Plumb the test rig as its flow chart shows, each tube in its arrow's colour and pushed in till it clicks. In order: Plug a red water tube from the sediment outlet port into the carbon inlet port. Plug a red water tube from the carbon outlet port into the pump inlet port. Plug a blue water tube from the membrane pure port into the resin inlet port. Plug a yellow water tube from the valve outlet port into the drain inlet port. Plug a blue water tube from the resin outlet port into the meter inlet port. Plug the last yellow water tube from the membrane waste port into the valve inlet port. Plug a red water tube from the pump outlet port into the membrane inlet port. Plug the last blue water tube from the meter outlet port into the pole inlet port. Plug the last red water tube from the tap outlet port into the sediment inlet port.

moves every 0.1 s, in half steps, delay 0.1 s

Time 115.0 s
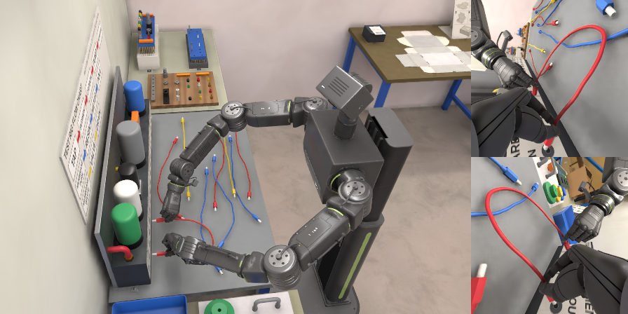C544 R448803481453588493517502402000t512531604i514547605m506538552r492536547l481535543e510741560 L454802444443582493510498400000t511469605i513454606m505462552r491464547l482465543e544741396

R497498501 L494502498502506490500
L494502498502506490500
R499498502 L498500499501504492500
hold
hold
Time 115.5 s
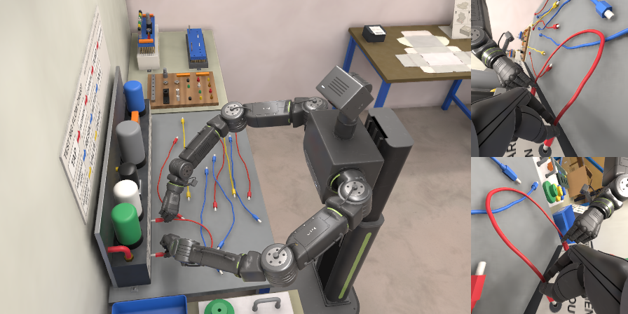C544 R448803481453588493517502402000t512531604i514547605m506538552r492536547l481535543e510741559 L453803444448585496506499400000t511469605i513454606m505462552r491464547l482465543e542743399

L502498501
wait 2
R502500501 L500498500
R498500499 L497498501
R496500499 L494498500
R492498499 L491498501
